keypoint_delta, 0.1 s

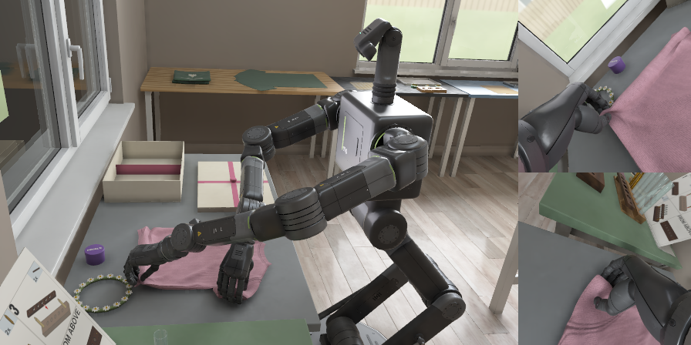R -7 797 970, 1 100 2, -30 2 -95, 39, tips 15 20 124, 21 74 125, 4 74 125, -12 74 122, -28 77 109. L -279 771 987, -23 97 6, 94 24 -23, 0, tips 16 -43 122, 21 -59 125, 4 -58 125, -13 -53 122, -27 -54 109. Base. Camera 812, 2 41 91, 100 -5 0

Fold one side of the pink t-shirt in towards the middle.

R500502500501500505498501496t500501500i500500500m500500500r500501500l500500500 L500500500496499501504501499t503477489i499516494m500508497r500500500l500500500 B500500500
